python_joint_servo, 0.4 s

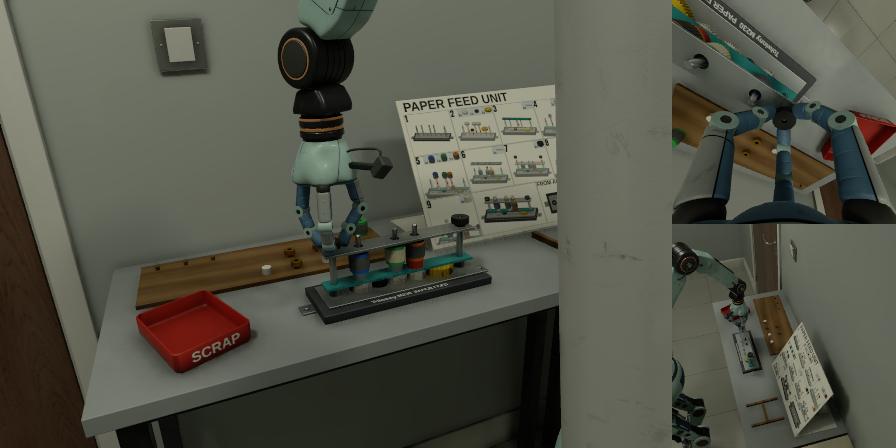R joints -22 24 113 -6 36 -69, 404 167 105, 0 -1 -100, -9 100 -1, 22, tips 0 -19 146, 17 9 146, -16 9 146. Torso joints 271. Base. Camera -199 371 357, 89 -31 -34, -36 -93 -7
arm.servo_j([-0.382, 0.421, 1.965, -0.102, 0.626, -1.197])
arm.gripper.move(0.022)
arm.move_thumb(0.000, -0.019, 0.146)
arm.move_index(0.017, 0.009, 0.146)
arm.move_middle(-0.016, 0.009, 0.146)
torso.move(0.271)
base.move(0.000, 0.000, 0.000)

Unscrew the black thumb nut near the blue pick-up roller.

arm.servo_j([-0.381, 0.418, 1.965, -0.090, 0.630, -2.146])
arm.gripper.move(0.007)
arm.move_thumb(0.000, -0.007, 0.141)
arm.move_index(0.002, -0.001, 0.137)
arm.move_middle(0.002, 0.001, 0.137)
